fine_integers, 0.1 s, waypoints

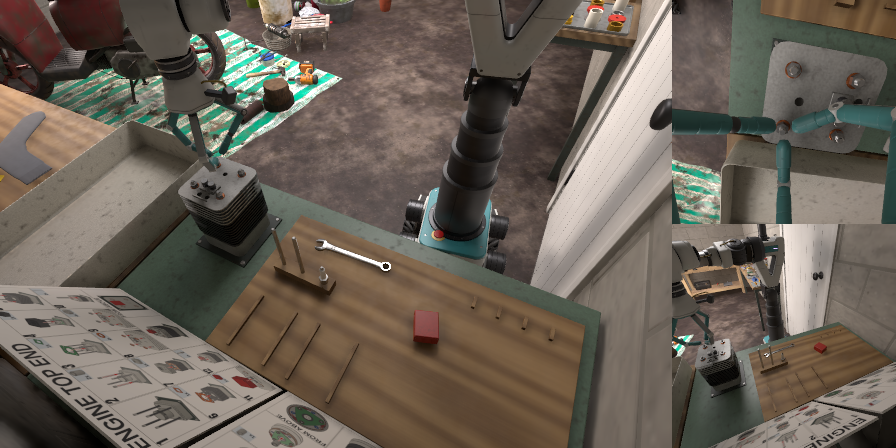R 460 -513 168, 0 0 -100, 86 -51 0, 18, tips 0 -15 167, 13 8 167, -13 7 167. Base. Camera 905 -74 662, -57 -25 -78, -32 94 -7
45978,-51296,16834,27273,15544,32,1801,0,-1548,16730,1344,793,16718,-1317,745,16728,0,0,0

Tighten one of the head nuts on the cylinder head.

46643,-47514,18079,28359,13485,23,1749,0,-1544,16735,1352,807,16714,-1330,744,16721,-33,-19,-1
